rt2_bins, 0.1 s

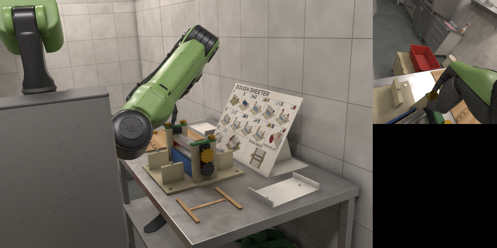R 544 -385 169, 0 0 -100, 70 72 0, 11, tips 15 27 124, 15 62 125, 6 44 65, -10 41 57. Base. Camera -683 -71 533, 91 -29 -28, -32 -95 -6

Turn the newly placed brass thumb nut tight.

0 128 128 128 128 128 128 255 128 120 130 128 133 130 128 128 129 128 128 129 128 128 128
